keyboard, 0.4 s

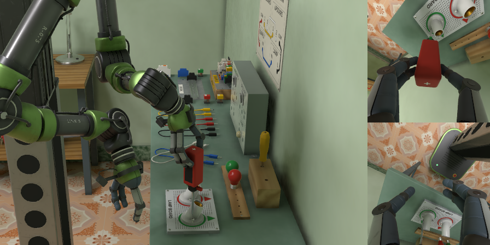R -137 791 1145, 0 100 0, -62 0 79, 56, tips 0 -37 145, 12 36 146, -12 36 147. L 35 676 1228, 30 92 -24, 62 0 78, 35, tips 0 26 144, 12 -27 147, -12 -27 146. Base. Camera 906, 1 42 91, 100 -1 0

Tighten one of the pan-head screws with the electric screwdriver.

L> d2 f2 s1 k1 e1 x15 thumb 0 1 2
